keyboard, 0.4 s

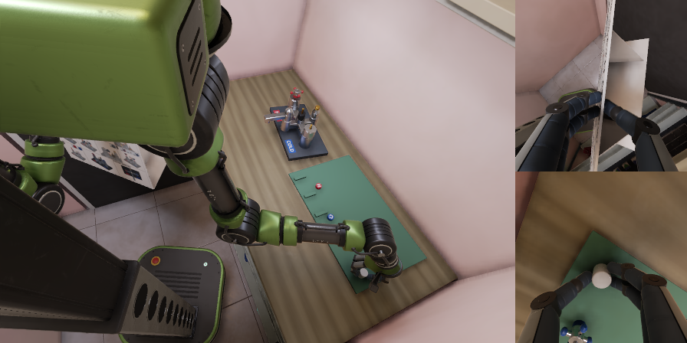R 398 790 170, -1 100 0, -87 -1 49, 21, tips 0 -20 145, 12 17 147, -12 18 147. L -517 599 605, -29 96 -2, 37 13 92, 0, tips 0 7 144, 12 -6 146, -12 -7 146. Base. Camera 1671, 7 82 56, 100 -8 0

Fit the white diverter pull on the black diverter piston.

R> x19 thumb 0 20 -7 index 0 -9 -4 middle 0 -16 -4
